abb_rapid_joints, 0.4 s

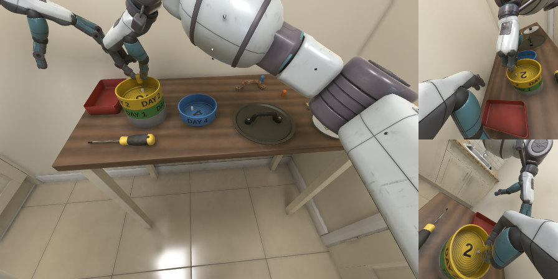R joints 118 -1 -69 87 77 -72 -13, 650 363 141, 19 2 -98, -8 100 1, 2, tips 22 42 153, 24 74 155, 9 56 79. L joints 11 91 40 101 108 -71 -24, 639 553 172, 0 0 -100, -81 58 0, 119, tips 21 30 142, 30 -146 143, 6 -146 144. Torso joints 292. Base. Camera 249 21 397, 62 18 -76, 28 -96 0
T_ROB_R: MoveAbsJ [118.3,-1.4,-68.9,87.4,77.5,-72.2,-12.7], vmax, fine, tool0;
T_ROB_R: g_MoveTo 2.4;
T_ROB_R: Set_thumb [21.7,42.4,152.6];
T_ROB_R: Set_index [24.0,74.4,154.6];
T_ROB_R: Set_middle [9.0,56.1,78.6];
T_ROB_L: MoveAbsJ [11.3,90.6,40.2,101.0,108.3,-71.4,-24.0], vmax, fine, tool0;
T_ROB_L: g_MoveTo 119.0;
T_ROB_L: Set_thumb [21.5,30.3,142.1];
T_ROB_L: Set_index [29.7,-146.0,143.2];
T_ROB_L: Set_middle [5.7,-146.2,144.1];
Set_torso [291.9];
Set_base [0.0,0.0,0.0];

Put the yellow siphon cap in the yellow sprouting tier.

T_ROB_R: MoveAbsJ [116.8,-1.1,-69.8,87.9,76.2,-71.2,-12.7], vmax, fine, tool0;
T_ROB_R: g_MoveTo 0.0;
T_ROB_R: Set_thumb [22.7,51.6,149.8];
T_ROB_R: Set_index [25.8,65.2,151.7];
T_ROB_R: Set_middle [9.0,56.2,78.7];
T_ROB_L: Set_thumb [21.4,30.1,142.2];
T_ROB_L: Set_index [29.5,-146.5,142.5];
Set_base [0.0,-0.2,0.0];
